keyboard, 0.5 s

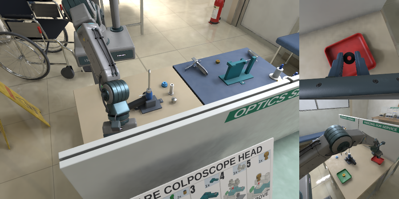R -82 612 320, 9 86 -50, -99 0 -17, 23. Base. Camera 676, 1 72 69, 100 -1 0

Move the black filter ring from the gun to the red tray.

> d2 f35 s4 x23
